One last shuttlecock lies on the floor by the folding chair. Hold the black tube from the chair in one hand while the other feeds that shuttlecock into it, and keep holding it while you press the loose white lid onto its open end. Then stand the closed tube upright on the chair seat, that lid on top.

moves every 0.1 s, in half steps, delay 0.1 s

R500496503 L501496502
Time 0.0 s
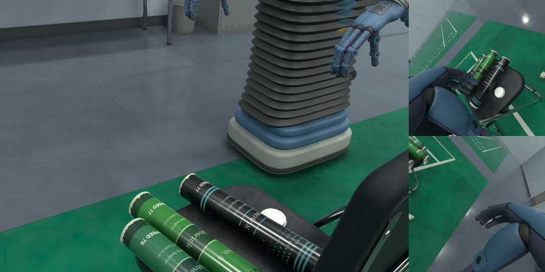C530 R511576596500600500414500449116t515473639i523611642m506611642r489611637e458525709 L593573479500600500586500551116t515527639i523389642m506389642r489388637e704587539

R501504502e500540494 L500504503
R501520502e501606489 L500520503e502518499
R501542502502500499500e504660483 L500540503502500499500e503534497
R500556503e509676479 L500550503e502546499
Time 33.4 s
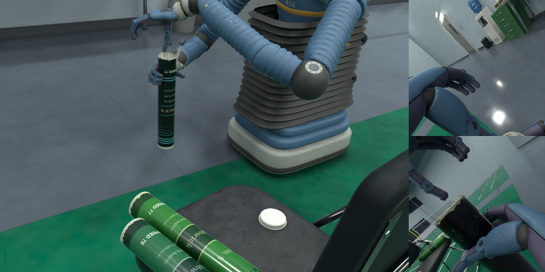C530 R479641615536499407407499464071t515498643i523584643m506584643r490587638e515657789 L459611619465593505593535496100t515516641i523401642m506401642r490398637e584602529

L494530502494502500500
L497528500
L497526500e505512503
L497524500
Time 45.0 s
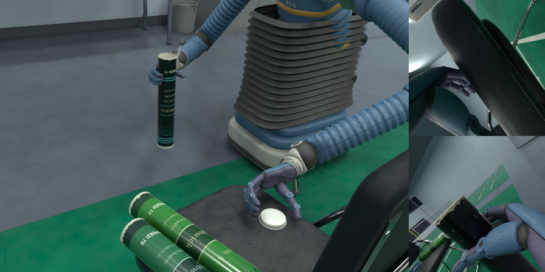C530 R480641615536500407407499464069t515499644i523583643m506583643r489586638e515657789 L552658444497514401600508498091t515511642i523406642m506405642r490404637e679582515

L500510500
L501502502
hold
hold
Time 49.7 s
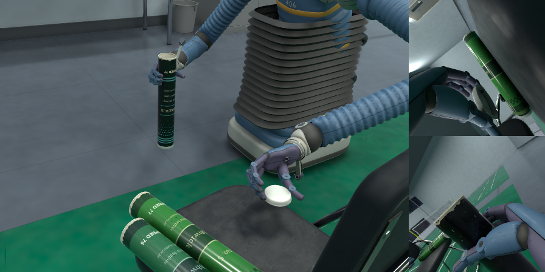C530 R480641615536499407407499464069t515499644i523583643m506583643r489586638e515657789 L552642444497514401600508498078t515505642i527419644m506405642r490404637e684575515

L486474533513498502500
L474458556524496503500
L467446573537494503500
L462436582548490506500
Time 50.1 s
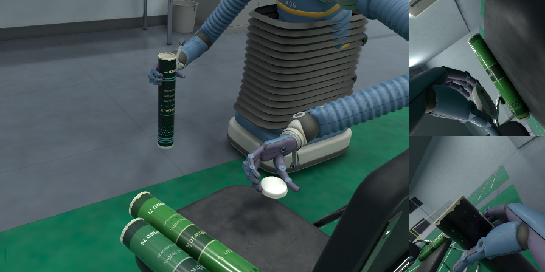C530 R480641615536499407407499464069t515499644i523583643m506583643r489586638e515657789 L549639451498524403600509501078t516505642i527419644m506405642r490404637e684573514

L462434585553490507500e485478492
L461434586556490507500
L462434585558490506500
L459440588558490506500
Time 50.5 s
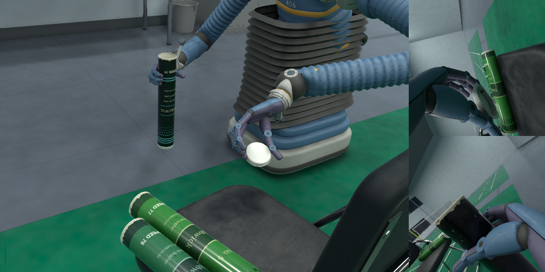C530 R480641615536499407407499464069t515499644i523583643m506583643r489586638e515657789 L541628469503558418599512512078t516505642i527419644m506405642r490404637e683568513

L458444592555490506500
L456450596552490505500
L457454597551490507500e450502488
L454456597551490507500
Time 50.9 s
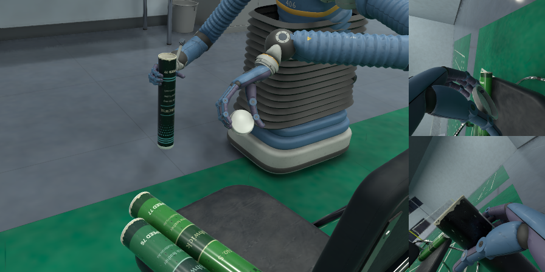C530 R480641615536499407407499464069t515499644i523583643m506583643r489586638e515657789 L532618490504585448597509523078t516505642i527419644m506405642r490404637e675568511

L454456597551490507500
L456460599551492507500
Ri498484497r501496500 L457462597550492510500
L461472596550490515500
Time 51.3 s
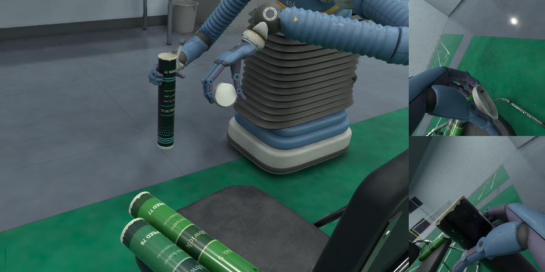C530 R480641615536499407407499464069t515499644i523583643m506583643r489586638e515657789 L522611513502598483595504532078t516505642i527419644m506405642r490404637e665569508

L463484595549486521500e482516500
L464492597548484525500
L464498597547484531500
L466504595547484533500
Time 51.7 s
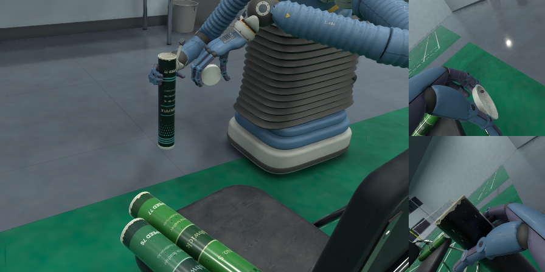C530 R480641615536499407407499464069t514499644i522583642m505583643r490586639e515657789 L513607535487598518591504542078t516505642i527419644m506405642r490404637e661573508

L467504597547484533500
L466504598549484532500e495546510
L466506598547484531500
L465508601547484531500
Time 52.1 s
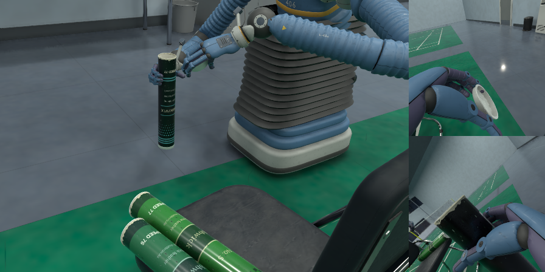C530 R480641615536500407407499464069t514499644i522583642m505583643r490586639e515657789 L503607557462580546583508555078t516505642i527419644m506405642r490404637e661581510

L465510601547484533500
L466510598546484532500e471622540
L467508597544484530500e467640557
L467506591542486527500
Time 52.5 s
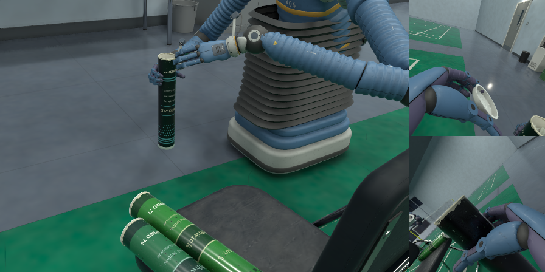C530 R480641615536500407407499464069t514499644i522583642m505583643r490586639e515657789 L494608579440549563574505567078t516505642i527419644m506405642r490404637e656601516

L469508587539486527500
L469510584538486526500
L468512583535486523500e463670645
L465512582532486522500e461640642
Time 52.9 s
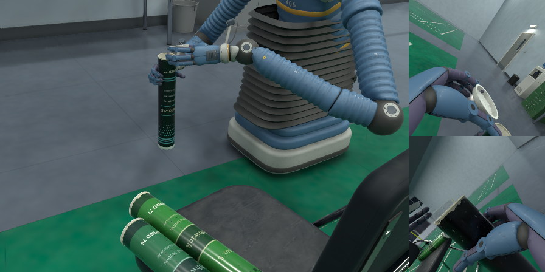C530 R480641615536500407407499464069t514499644i522583642m505583643r490586639e515657789 L487608598427517566567498574078t516505642i527419644m506405642r490404637e649636536

L465518582528488521500e462620643
L463526579524492516500
L468534561516494510500
L480534538508496506500
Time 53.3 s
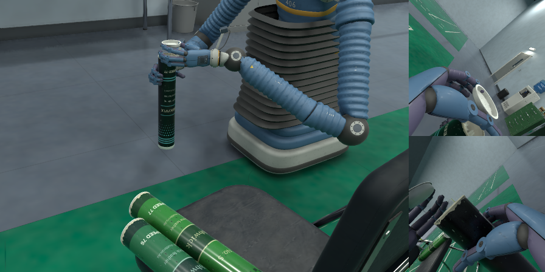C530 R480641615536499407407499464069t514499644i522583642m505583643r490586639e515657789 L478611615421492561562491578078t516505642i527419644m506405642r490404637e641662566

L494530518
L500522506
L500512500
L502502499
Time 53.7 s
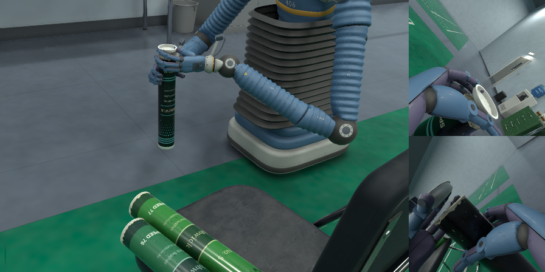C530 R479641615536499407407499464069t514499644i522583642m505583643r490586639e515657789 L476618620421488560561490579078t516505642i527419644m506405642r490404637e641670579

hold
hold
L501496502
hold
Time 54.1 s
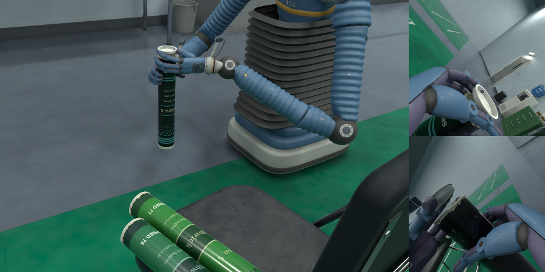C530 R479641615536499407407499464069t514499644i522583642m505583643r490586639e515657789 L475619620421488560561490579078t516505642i527419644m506405642r490404637e641670579

hold
L502498499502500499500
L501502502502500496500
L503504503502500493500e498492486
L503506503502500493500
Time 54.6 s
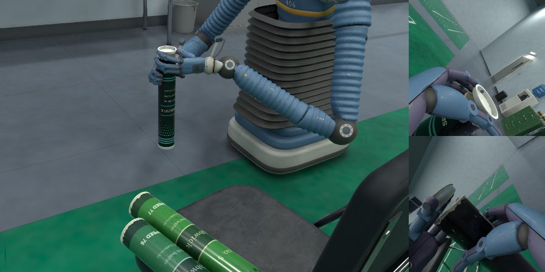C530 R480641615536499407407499464069t514499644i522583642m505583643r490586639e515657789 L475619620420489560561489579078t516505642i527419644m506405642r490404637e641670579

L501504502502500493500
hold
L500498500500500497500
hold
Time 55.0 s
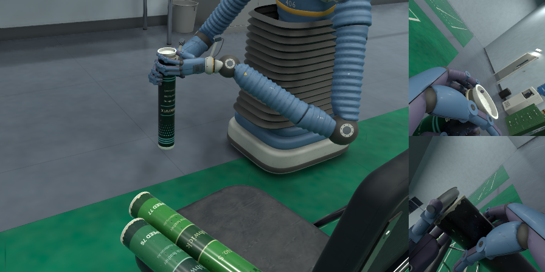C530 R480641615536499407407499464069t514499644i522583642m505583643r490586639e515657789 L475621620420492559560485579078t516505642i527419644m506405642r490404637e640668577

L503496500
hold
hold
hold
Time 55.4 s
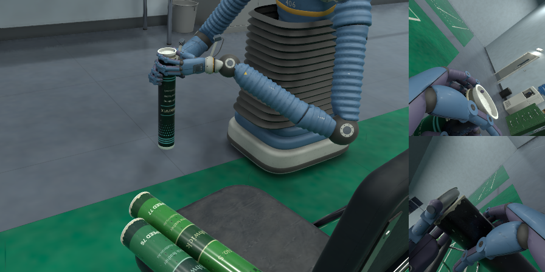C530 R480641615536499407407499464069t514499644i522583642m505583643r490586639e515657789 L476621620420492559560484579078t516505642i527419644m506405642r490404637e640668577

L502498499
hold
L502498499
hold
Ri500484498r499496499
Lt501490502i498514498
Lt501496501i499506499
Lt500501500i500499500
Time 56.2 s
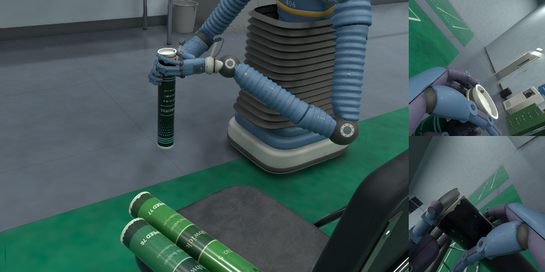C530 R480641615536499407407499464069t514499644i523583643m506583643r489586638e515657789 L476621620420492559560484579078t516505642i527419645m506405642r490404637e641668577

Lm500499500r500499500
Lt500501500
Lt500501500i500500499m500498500r500498500
Lt500502500i500499500m500497500r500497500
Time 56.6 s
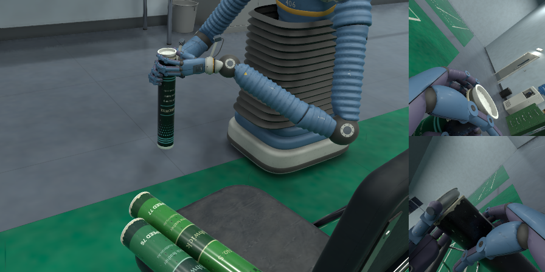C530 R480641615536499407407499464069t514499644i523583643m506583643r489586638e515657789 L476621620420492559560484579081t516507642i527417645m506404642r490404637e641668577

Lt500505502i499495499m500494500r500494500
Lt501501500i498492499m500494500r500494500
Lt500504499i497492499m500497500r500497500
Lt499504498i498493499r500501500
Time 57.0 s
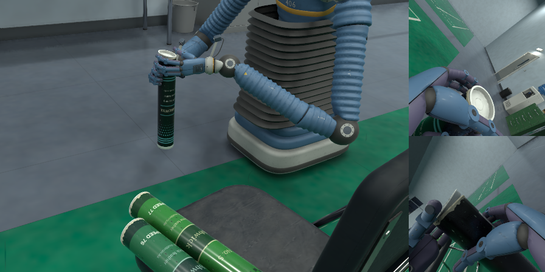C530 R480641615536499407407499464069t514499644i523583643m506583643r489586638e515657789 L476621620420492559560484579091t516510643i525410643m506398642r489397637e641668577

Lt499503500m500502500
L500490500t499502498i499498499m500503500r500502500
L500480500t500500499m500503500r500502500
L499460496494502500500t500499499m500503500r500503500
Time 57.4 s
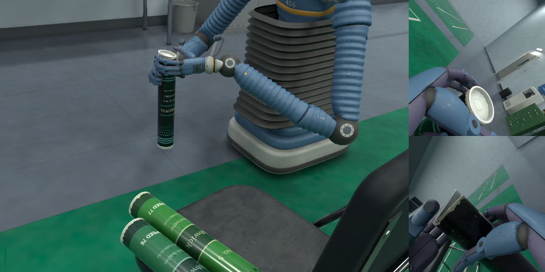C530 R480641615536499407407499464069t514499644i523583643m506583643r489586638e515657789 L475620620420492559560484579095t515513642i523405642m506400642r489399637e640668576

L496440493487506498500r500503500e463456423
L496430493475512495500m500503500r500503500
L500438497462518490500r500503500
L504456499453522488500m500502500
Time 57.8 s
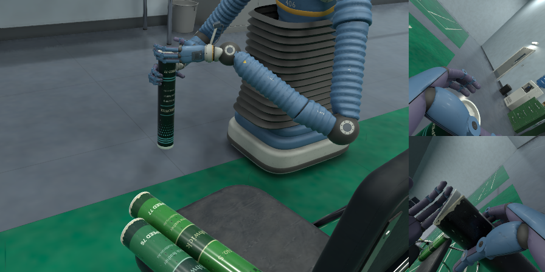C530 R479641615536499407407499464069t514499644i523583643m506583643r489586638e515657789 L475609619424503564564493576093t515512641i523405642m506403642r490403637e633660562

L507476502447524487500e461366365
L510488505446524486500m500501500e459362382
L509490508444524484500
L509490508443526486500
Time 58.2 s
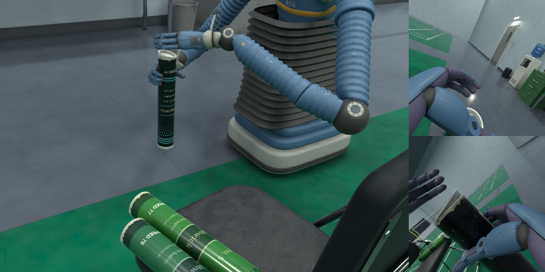C530 R480641615536499407407499464069t514499644i523583643m506583643r489586638e516657789 L477607621436535569576513564092t515512641i523405642m506405642r490404637e625633535

L508490509443526486500
L508492509443526486500e446380449
L508492512446526486500e442388460
L505494509449524486500e443402473
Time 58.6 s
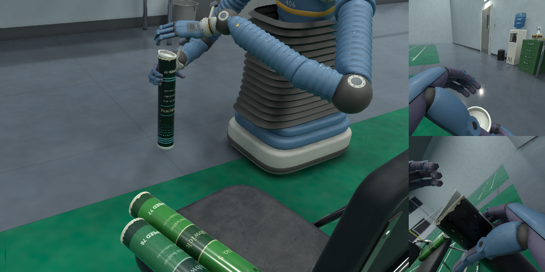C530 R480641615536499407407499464069t514499644i523583643m506583643r489586638e516657789 L479608622454568557588526540092t515512641i523405642m506405642r490404637e614608521

L501500507451522486500e443418486
L497502503453520488500
L494506500456518488500
L493510498458518488500
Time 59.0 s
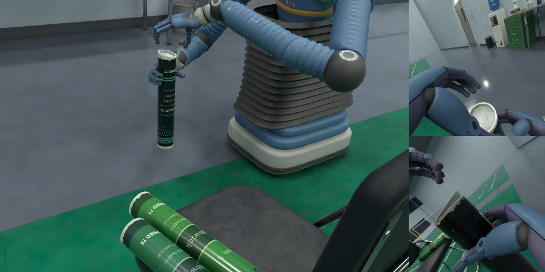C530 R480641615536499407407499464069t514499644i523583643m506583643r489586638e515657789 L480610621468588535595528516092t515512641i523405642m506405642r490404637e603589516

L493510498460518490500
L495512497467516492500e460460505
L496516498474512494500e468472506
L499514498483508496500
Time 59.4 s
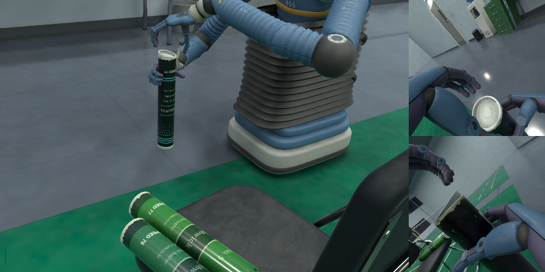C530 R480641615536499407407499464069t514499644i523583643m506583643r489586638e515657789 L478614619478597513597522498092t515512641i523405642m506405642r490404637e593579517

L501510502
L501506502497500500500
hold
hold
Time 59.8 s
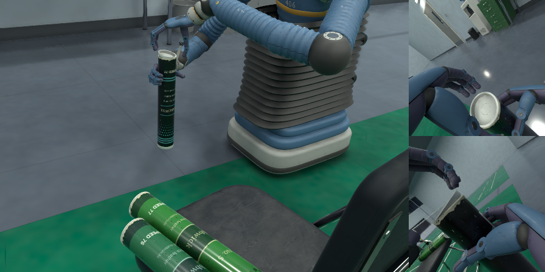C530 R480641615536499407407499464069t514499644i523583643m506583643r489586638e515657789 L478617619480598508598521494092t515512641i523405642m506405642r490404637e591578518

hold
L502498499
L503500497
L506502498
L509504498
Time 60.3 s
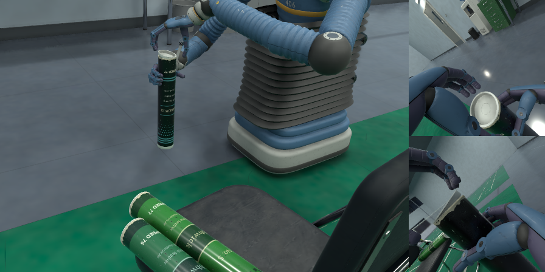C530 R480641615536499407407499464069t514499644i523583643m506583643r489586638e515657789 L478617619480598508598521494092t515512641i523405642m506405642r490404637e591578518

L507504499
L504504499
Rt501519502i498484498r501496500 L504504502
L506504500
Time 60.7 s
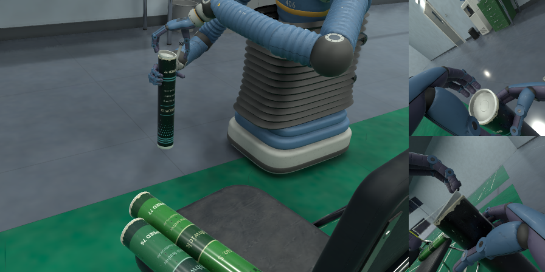C530 R480641615536499407407499464069t514499644i523583643m506583643r489586638e515657789 L479618619480598508598521494092t515512641i523405642m506405642r490404637e592579517

L506504500
L506504500m500502500
hold
L503500500i500501500m500503499
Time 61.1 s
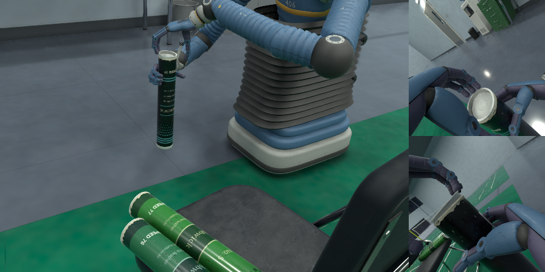C530 R480641615536499407407499464070t514498643i523583643m505584643r489587639e516657789 L480620619479598508598521494093t515512641i523405642m506403642r490404637e593580517

hold
Lm500504500
hold
Lm500505500
Lm500505500
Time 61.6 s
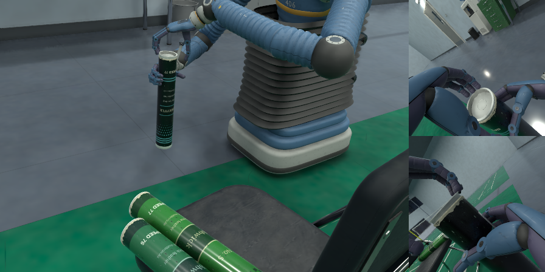C530 R480641615535499407407499465070t513498643i523583643m505584643r489587639e516657789 L480620619479598508598521494093t515512641i523405642m506403642r490404637e593580517

L503498503
Rt504520503 Li500501501m500505501
L503500503
L504502505m501506501
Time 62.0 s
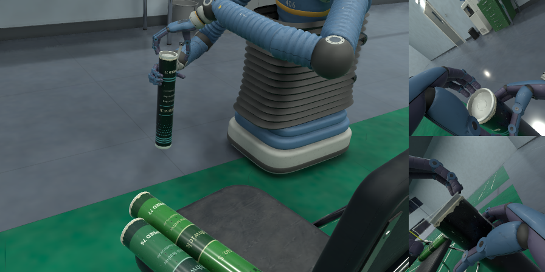C530 R480641615535499406407499465070t513498643i523583643m505584643r489587639e516657789 L480620619479598508598521494092t515512641i523405642m506404642r490404637e593580517

L502502506
L502502506i500502500
R500496500502500499500 L503500503i500500499
L501498502m500504499
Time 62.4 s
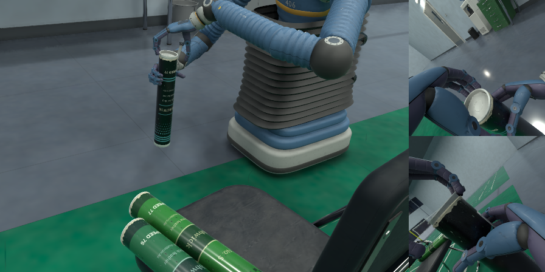C530 R480641615535499406406499465070t515498643i523583643m505583643r490586639e516657789 L480621620480598508598521494091t515512641i523406643m507406643r490404637e592581518

hold
L501498502m499504499
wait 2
L500496500m500503499
L497496500
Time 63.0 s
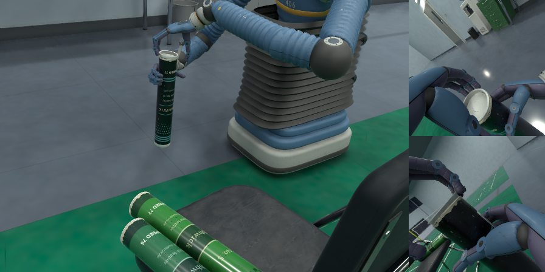C530 R480641615535500406406499465070t515498643i523583643m505583643r490586639e516657789 L480621620480598508598521494091t515512641i523405642m506406642r490404637e592581518

L493494501m500502500
L490488501
L492482499
L494478500m500500501e493486501
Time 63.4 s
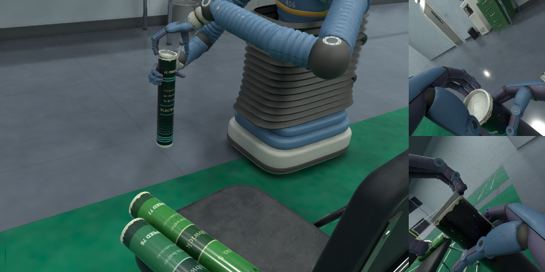C530 R479641615535500406406499465070t516498644i522584643m505583643r490586639e516657789 L479620620480598508598521494090t515512641i523405642m506408642r490404637e591581518

L497480500m500498500
L498484501m500497500
L500492500
hold
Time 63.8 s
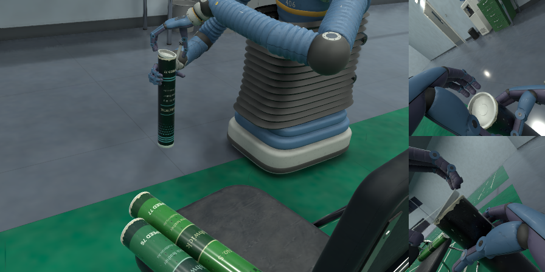C530 R480641615535500406406499465070t516498644i522584643m505583643r490586639e516657789 L478617620480598508598521494091t515512641i523405642m506406642r490404637e590578518

hold
hold
Li500499500
Rt500520503i500483498r500496499 Lt520490502i501489499m500495501r500499500
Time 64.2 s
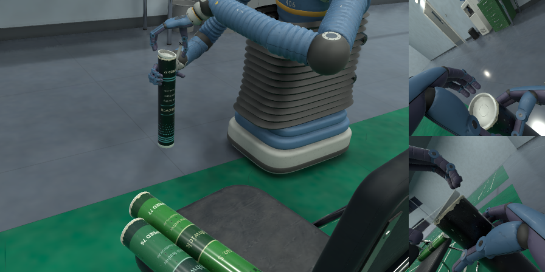C530 R480641615535500406406499465070t516498644i522584643m505583643r490586639e516657789 L478617620480598508598521494091t515512641i523405642m506405642r490404637e590578518

Lt555456495i502466493m500476502r499487501
Lt567422475i502456485m499447493r497469498
Lt540402452i503452474m498436478r495452487
Lt493412449i501475484m498458480r494456481
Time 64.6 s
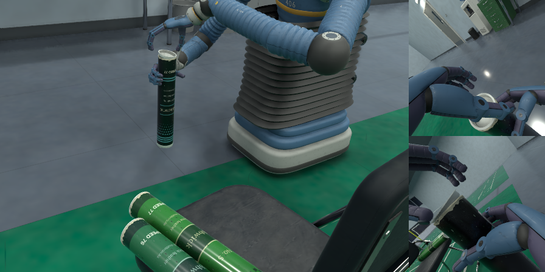C530 R480641615535500406406499465069t515500644i523584643m506583643r489586639e516657789 L478617620480598508598521494081t572470636i525372635m506376644r488388638e590578518

Lt475447468i501488490m499483487r496472483
Li500493492m500492492r497484487
Lt490494497r499492492
hold
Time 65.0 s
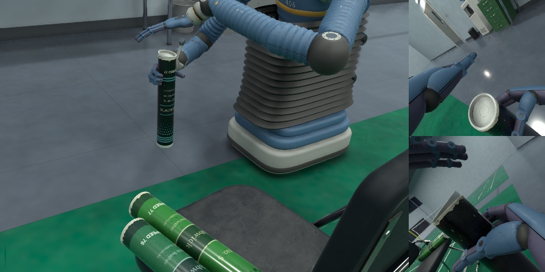C530 R480641615535500406406499465069t515500644i523584643m506583643r489586639e516657789 L478617620480598508598521494030t566382585i527343615m504332621r482341617e590578518

L503500500501504502500i500499499
L503504500501508504500
L503510497501514507500
L505514496503520510500
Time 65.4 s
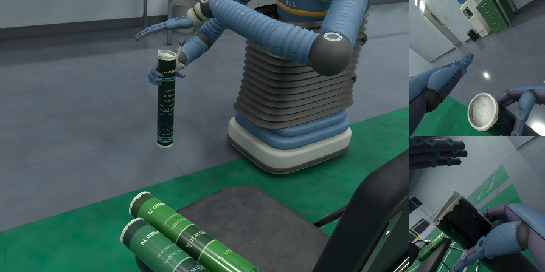C530 R480641615535500406406499465069t515500644i523584643m506583643r489586639e516657789 L478618620479597509597522492032t562380583i527339611m504328618r482338612e591579518

Rt499519502 L506518495505524512500
L506518495505526512500
L505518496503526513500
L505518496505526512500e528496489
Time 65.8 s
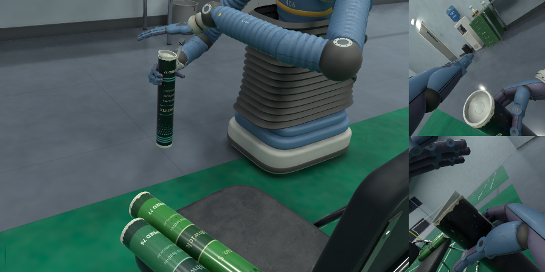C530 R480641615535500406406499465070t514499644i523584643m506583643r489586639e516657789 L478622619473595515592530476032t562380583i527339611m504328618r482338612e599581515

L505520496503526510500
L503520495503526510500
L505518496505526512500
L505518496505526512500
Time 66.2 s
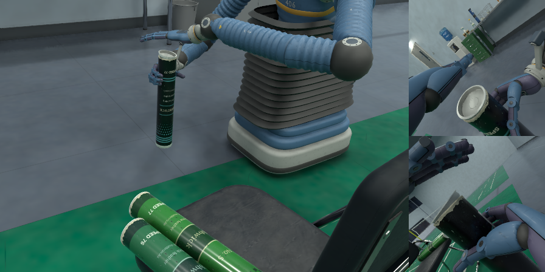C530 R480641615535500406406499465070t514499644i523584643m506584643r489586639e516657789 L479626618469592523583538459032t562380583i527339611m504328618r482338612e604579513

L503518495505524512500
L502516496503522510500e486434493
L503512497502516509500e475424498
L502504499501510504500e474432501
